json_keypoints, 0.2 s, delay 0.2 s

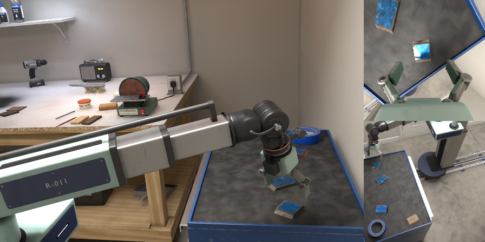R 709 310 77, 18 25 -95, 81 -59 0, 96. Base. Camera 659 -605 590, -22 92 -32, 98 20 -9
{"arm": {"points": [686.8, 279.6, 190.8, 661.9, 344.2, 76.9, 755.6, 275.8, 76.7]}, "base": [0.0, 0.0, 0.000]}

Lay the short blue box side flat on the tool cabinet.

{"arm": {"points": [692.8, 293.8, 155.7, 664.5, 356.8, 41.8, 761.9, 293.8, 41.7]}}
